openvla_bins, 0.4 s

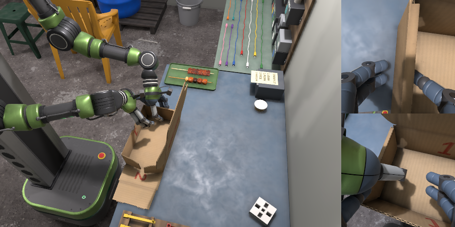R -90 0 1043, 62 41 67, 10 80 -59, 82, tips 0 -50 146, 12 50 146, -12 50 147. L -35 5 1112, 32 73 61, -29 68 -67, 30, tips 0 24 145, 12 -23 147, -12 -23 147. Base. Camera 1684, -4 -61 -79

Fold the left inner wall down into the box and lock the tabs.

128 124 125 128 128 128 126 128 128 128 128 128 128 128 128 128 128 128 128 128 128 128 61 128 128 128 128 128 128 128 128 128 128 128 128
